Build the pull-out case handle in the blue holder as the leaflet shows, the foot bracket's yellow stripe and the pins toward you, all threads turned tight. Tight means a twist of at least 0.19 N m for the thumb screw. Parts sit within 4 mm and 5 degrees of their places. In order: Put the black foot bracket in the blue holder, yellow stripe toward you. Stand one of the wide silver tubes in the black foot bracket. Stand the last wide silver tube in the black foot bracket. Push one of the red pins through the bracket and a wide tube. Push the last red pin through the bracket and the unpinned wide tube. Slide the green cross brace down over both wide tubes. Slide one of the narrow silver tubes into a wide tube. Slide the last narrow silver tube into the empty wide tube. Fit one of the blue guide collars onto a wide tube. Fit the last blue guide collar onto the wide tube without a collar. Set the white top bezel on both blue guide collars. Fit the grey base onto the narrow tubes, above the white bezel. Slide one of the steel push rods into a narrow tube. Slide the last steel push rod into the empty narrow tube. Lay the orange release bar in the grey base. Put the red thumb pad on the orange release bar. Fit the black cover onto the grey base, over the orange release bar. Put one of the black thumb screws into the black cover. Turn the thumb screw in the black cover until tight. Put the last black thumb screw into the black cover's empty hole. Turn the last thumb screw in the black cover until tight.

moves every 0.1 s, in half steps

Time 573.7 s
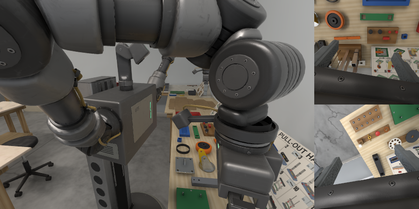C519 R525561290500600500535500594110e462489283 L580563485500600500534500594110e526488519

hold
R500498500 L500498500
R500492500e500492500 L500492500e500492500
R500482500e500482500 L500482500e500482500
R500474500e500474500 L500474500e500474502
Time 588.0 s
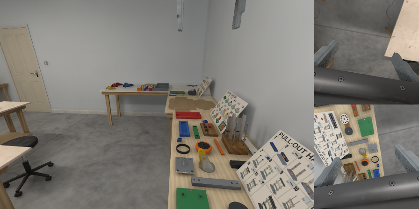C519 R526487338500600500401500513110e546415278 L322489348505600504402504520110e299416285

L484502503511522489500
L484502505515526487500
L484502507519532485500
L485504509523536484500
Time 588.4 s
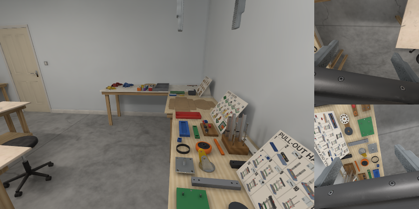C519 R526487338500600500401500513110e546415278 L319489349515598513409509540110e291423279

L487508511527540484500
L491508515531544486500
L495508518535548486500
L501510522539550487500e454576477
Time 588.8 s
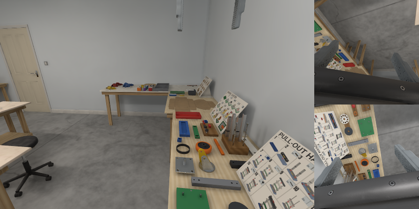C519 R526487338500600500401500513110e546415278 L317491352533591526427506568110e279437273

L510510527543552489500
L518508531549554491500
L526506536555556490500
L537502542560556492500
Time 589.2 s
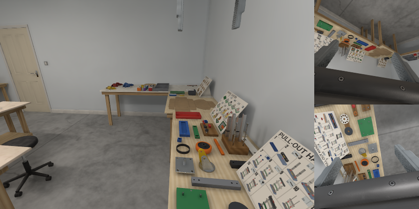C519 R526487338500600500401500513110e546415278 L320492359552576539459482589110e271456271

L549494547566558496500
L561486548572556499500
L573480549576554499500e496606556
L587486548576554501500e504602566
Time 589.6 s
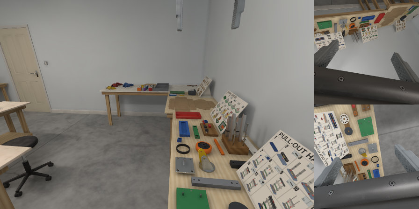C519 R526487338500600500401500513110e546415278 L333490369572552546495437578110e268478279

L591516544568550503500e512578563
L593544538561548506500e518558557
L592560528555544506500e519546551
L596562520554542504500e522540553
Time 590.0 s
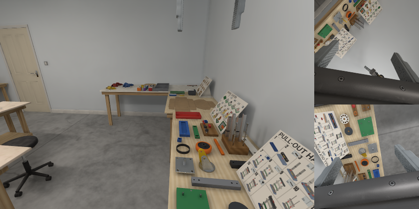C519 R526487338500600500401500513110e546415278 L353497377586535538520410539110e272493293

L597562512556538504500e523536549
L600560503556536502500e525532548
L602556497558536502500e530530552
L602554491558534500500e532526552
